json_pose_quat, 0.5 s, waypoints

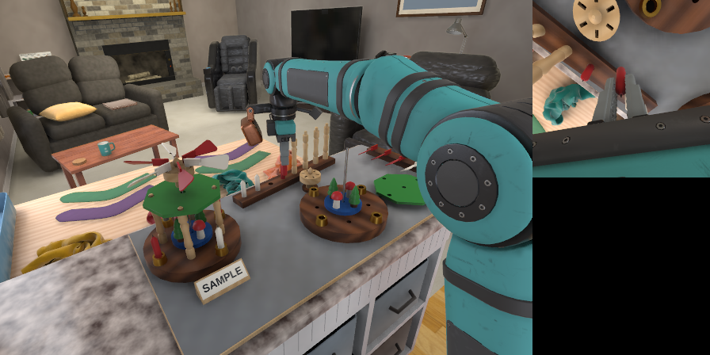R 701 -302 989, 1 0 -100, -76 65 -1, 13. Camera 177 256 1350, 64 -60 -48, -70 -71 -5
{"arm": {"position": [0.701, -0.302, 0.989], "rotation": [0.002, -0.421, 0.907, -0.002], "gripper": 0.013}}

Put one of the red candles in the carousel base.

{"arm": {"position": [0.613, -0.318, 0.977], "rotation": [0.000, -0.421, 0.907, -0.001], "gripper": 0.007}}
